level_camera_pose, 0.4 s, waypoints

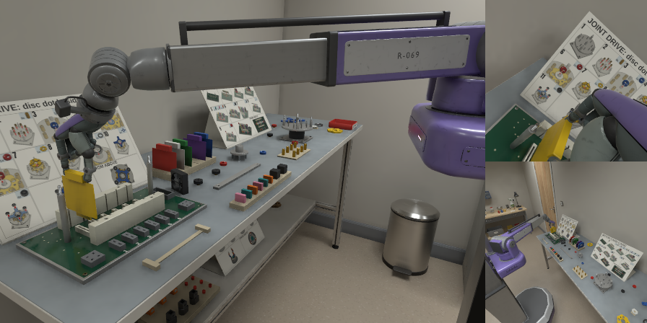R -329 245 643, 1 100 -1, -86 1 50, 26, tips 15 18 122, 15 84 123, 7 33 70, -8 29 64, -17 31 56. Base. Camera 394, 1 32 95, 100 -2 0
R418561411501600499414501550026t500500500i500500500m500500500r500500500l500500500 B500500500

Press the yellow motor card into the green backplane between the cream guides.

R418563410501600499414501550010t502517496i500488501r500500499l501500501
